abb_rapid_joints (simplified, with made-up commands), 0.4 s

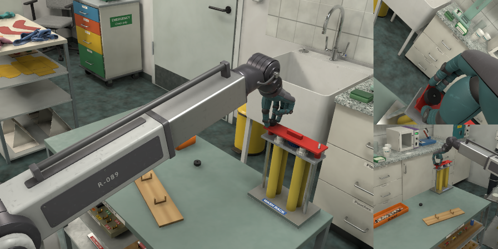R joints -15 101 216 4 -64 -8, 806 236 273, 1 -1 -100, 92 38 0, 33, tips 15 24 122, 24 72 123, 7 72 123, -9 31 77, -18 32 68. Torso joints 687. Base. Camera 146 -568 818, 37 79 -49, 91 -41 2
MoveAbsJ [-15.3,101.3,215.6,4.3,-64.3,-8.0], v10, fine, tool0;
g_MoveTo 33.3;
Set_thumb [15.0,23.6,121.7];
Set_index [23.6,71.9,122.6];
Set_middle [6.5,71.8,122.8];
Set_ring [-8.6,31.2,76.9];
Set_little [-18.2,32.3,67.9];
Set_torso [686.5];
Set_base [0.0,0.0,0.0];

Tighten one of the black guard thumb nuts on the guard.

MoveAbsJ [-9.5,100.3,277.9,32.7,-81.9,-61.5], v800, fine, tool0;
g_MoveTo 32.9;
Set_thumb [15.1,23.0,121.6];
Set_index [23.4,71.5,122.7];
Set_middle [6.5,72.2,123.0];
Set_ring [-8.6,31.3,77.3];
Set_little [-18.2,32.7,70.0];
